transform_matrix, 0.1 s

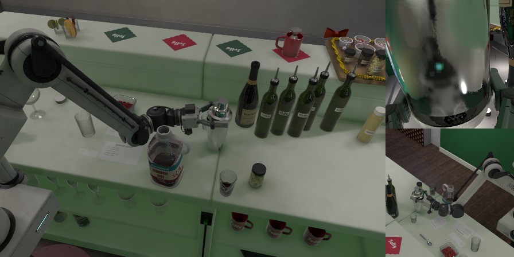R 679 541 179, 97 20 12, -20 98 0, 95. Base. Camera 714 -237 853, -14 70 -70, 98 21 1
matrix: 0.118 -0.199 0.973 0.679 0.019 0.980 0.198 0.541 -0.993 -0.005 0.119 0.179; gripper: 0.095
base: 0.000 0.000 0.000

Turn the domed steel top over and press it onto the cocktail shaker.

matrix: 0.088 -0.199 0.976 0.680 0.019 0.980 0.198 0.541 -0.996 0.002 0.090 0.174; gripper: 0.070
